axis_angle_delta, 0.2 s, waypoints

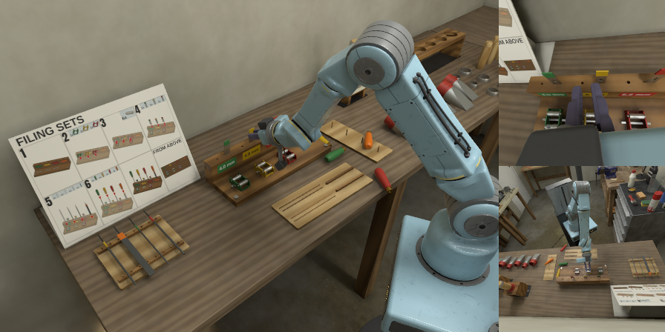R 634 -128 140, 82 -31 -48, -32 -94 7, 13. Camera 260 765 819, 31 -71 -63, -92 -39 -1

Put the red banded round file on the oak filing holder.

position: 0.1 2.2 0.0; rotation: -0.48 0.08 0.87 9.7
